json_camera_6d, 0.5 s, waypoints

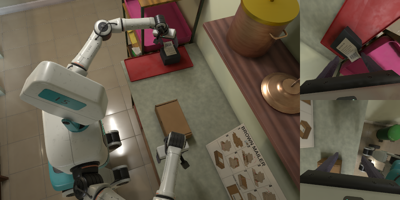R 91 269 1057, -3 45 89, -95 28 -17, 94. L 124 -359 1429, 28 21 94, -91 -24 33, 91. Base. Camera 1215, 2 -45 -89
{"right": {"position": [0.091, 0.269, 1.057], "rotation": [0.324, 0.847, -0.423, -0.946, 0.277, -0.169], "gripper": 0.094}, "left": {"position": [0.124, -0.359, 1.429], "rotation": [-0.293, 0.948, -0.127, -0.914, -0.238, 0.328], "gripper": 0.091}, "base": [0.000, 0.000, 0.000]}

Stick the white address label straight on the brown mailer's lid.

{"right": {"position": [0.091, 0.269, 1.057], "rotation": [0.324, 0.847, -0.423, -0.946, 0.277, -0.169], "gripper": 0.094}, "left": {"position": [0.143, -0.378, 1.439], "rotation": [-0.292, 0.948, -0.126, -0.914, -0.238, 0.327], "gripper": 0.091}, "base": [0.000, 0.000, 0.000]}
